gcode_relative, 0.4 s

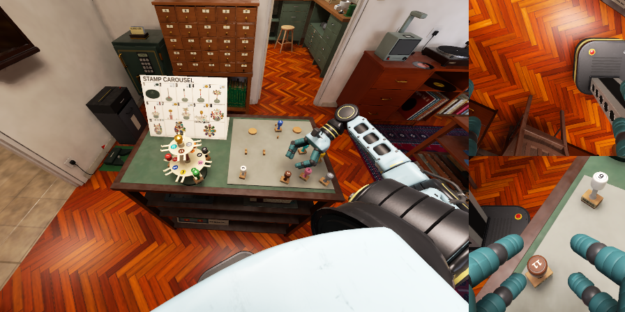R 333 -395 137, -1 75 -66, 100 1 0, 36, tips 19 -26 131, 19 26 131, -19 26 131, -19 -26 131. L 292 449 399, 0 0 -100, 0 -100 0, 112, tips 19 66 131, 19 -66 131, -19 -66 131, -19 66 131. Base. Head -26 52. Camera 119 -33 622, 55 -27 -79, -44 -90 0

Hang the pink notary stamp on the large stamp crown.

T1 G91 G1 X-26.1 Y-38.8 Z-10.2 A-1.6 B0.2 C3.6 S36.6
T2 G91 G1 X-0.3 Y-0.2 Z0.2
